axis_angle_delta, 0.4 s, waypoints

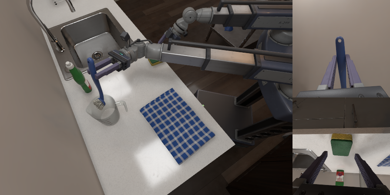R 691 18 977, 49 37 -79, -60 80 0, 80. L 846 413 1244, 36 87 33, 93 -38 0, 24. Camera 604 637 1623, 13 -42 -90, -97 -25 -2

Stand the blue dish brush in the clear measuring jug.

right position: 0.0 0.0 0.0; rotation: 0.58 -0.72 -0.38 0.1
left position: 2.5 6.3 -10.0; rotation: -0.92 0.38 0.00 24.2; gripper: 1.9
